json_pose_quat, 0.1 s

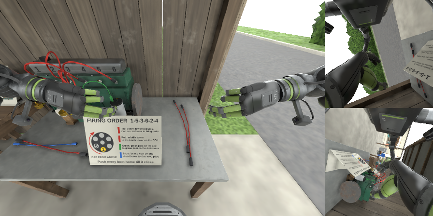R 386 -192 446, 64 59 -50, -67 74 1, 69, tips 15 5 125, 24 88 125, 6 89 125, -10 40 66, -22 40 59. L 385 186 446, 64 -58 -50, 67 74 1, 68, tips 15 -5 124, 24 -88 125, 6 -88 125, -10 -40 66, -22 -39 59. Base. Head 0 41. Camera 105 -3 676, 75 0 -66, 0 -100 0
{"right": {"position": [0.386, -0.192, 0.446], "rotation": [0.466, -0.308, 0.808, 0.186], "gripper": 0.069, "thumb": [0.015, 0.005, 0.125], "index": [0.024, 0.088, 0.125], "middle": [0.006, 0.089, 0.125], "ring": [-0.010, 0.040, 0.066], "little": [-0.022, 0.040, 0.059]}, "left": {"position": [0.385, 0.186, 0.446], "rotation": [0.467, 0.315, 0.807, -0.178], "gripper": 0.068, "thumb": [0.015, -0.005, 0.124], "index": [0.024, -0.088, 0.125], "middle": [0.006, -0.088, 0.125], "ring": [-0.010, -0.040, 0.066], "little": [-0.022, -0.039, 0.059]}, "base": [0.000, 0.000, 0.000], "head": [0.000, 0.720]}

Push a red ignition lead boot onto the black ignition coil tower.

{"right": {"position": [0.385, -0.191, 0.447], "rotation": [0.466, -0.309, 0.808, 0.185], "thumb": [0.015, 0.004, 0.124], "index": [0.024, 0.089, 0.126], "little": [-0.022, 0.040, 0.060]}, "left": {"position": [0.385, 0.187, 0.446], "rotation": [0.467, 0.315, 0.807, -0.179], "thumb": [0.015, -0.006, 0.124], "ring": [-0.010, -0.040, 0.065], "little": [-0.021, -0.039, 0.059]}, "base": [-0.002, -0.024, 0.000]}
